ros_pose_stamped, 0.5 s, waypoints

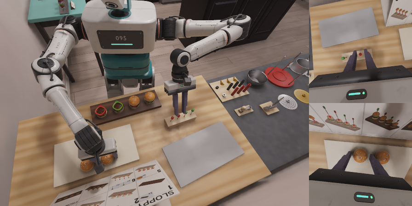R 606 -80 23, 0 0 -100, 20 -98 0, 74. L 434 268 121, 42 11 -90, 27 -96 0, 29. Base. Camera 774 89 736, -54 8 -84, 7 100 5
right_pose: {position: {x: 0.6055, y: -0.0804, z: 0.0229}, orientation: {x: -0.995, y: -0.100, z: -0.001, w: 0.001}}
right_gripper: {position: 0.0739}
left_pose: {position: {x: 0.4340, y: 0.2675, z: 0.1212}, orientation: {x: -0.966, y: -0.132, z: -0.220, w: 0.029}}
left_gripper: {position: 0.0291}
base: {forward: 0.0000, left: 0.0000, turn_left: 0.000}

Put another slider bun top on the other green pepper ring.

right_pose: {position: {x: 0.6045, y: -0.0794, z: 0.0238}, orientation: {x: -0.995, y: -0.100, z: -0.001, w: 0.001}}
right_gripper: {position: 0.0439}
